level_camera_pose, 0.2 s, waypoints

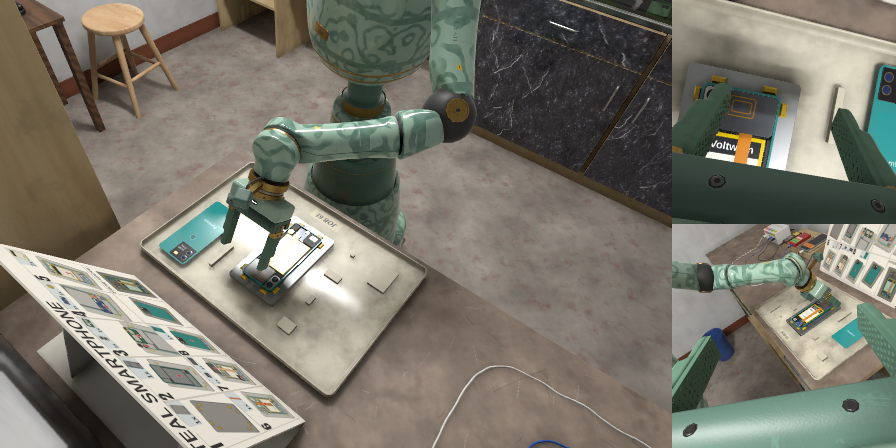R -260 312 959, 45 30 -84, -89 10 -44, 110. L -125 679 498, -31 86 -40, -79 0 61, 81. Camera 748, 5 77 64, 100 -6 0
R435578490545530416411510456110 L469670375469586460421500561081

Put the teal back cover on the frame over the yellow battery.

R435578490545529416411510456110 L449670387470587460421501561084
